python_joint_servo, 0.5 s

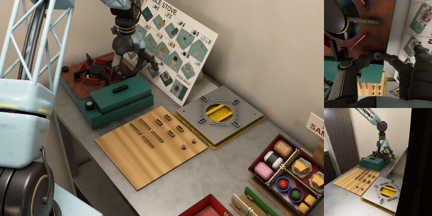R joints -26 51 -7 84 7 46 38, 773 285 94, 0 -1 -100, 93 -36 0, 21, tips 0 -23 175, 30 103 173, 0 21 177, -30 99 174. Torso joints 590. Camera -116 -457 969, 61 41 -68, 56 -83 1
arm.servo_j([-0.461, 0.884, -0.122, 1.472, 0.119, 0.800, 0.671])
arm.gripper.move(0.021)
arm.move_thumb(0.000, -0.023, 0.175)
arm.move_index(0.030, 0.103, 0.173)
arm.move_middle(0.000, 0.021, 0.177)
arm.move_ring(-0.030, 0.099, 0.174)
torso.move(0.590)

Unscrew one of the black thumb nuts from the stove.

arm.servo_j([-0.442, 0.882, -0.092, 1.471, 0.088, 0.801, 0.563])
arm.gripper.move(0.023)
arm.move_thumb(0.000, -0.024, 0.175)
arm.move_index(0.030, 0.104, 0.172)
arm.move_middle(0.000, 0.022, 0.177)
arm.move_ring(-0.030, 0.099, 0.175)
